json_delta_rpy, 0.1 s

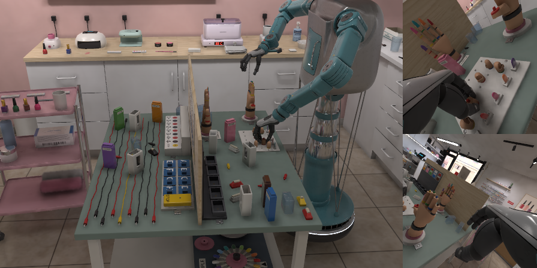R 385 -196 207, 28 36 -89, 84 36 41, 58, tips 15 10 124, 21 83 125, 4 83 125. L 382 268 28, -1 0 -100, -94 33 1, 13, tips 15 -32 124, 21 -59 125, 4 -62 125. Base. Camera 765 1960 921, -5 -89 -45, -100 5 0

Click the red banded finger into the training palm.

{"left": {"position": {"x": 0.5, "y": -2.2, "z": 8.0}, "grip": 0.00}}
